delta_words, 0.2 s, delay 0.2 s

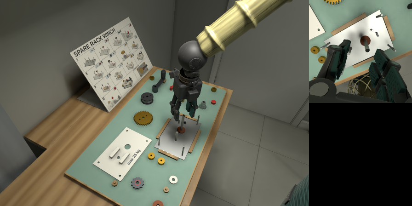R 115 553 539, -1 100 0, 95 1 32, 49. Camera 701, 1 69 72, 100 -2 0

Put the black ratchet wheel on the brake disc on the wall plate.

R left 57 down 16 near 76 ccw 4 open 15
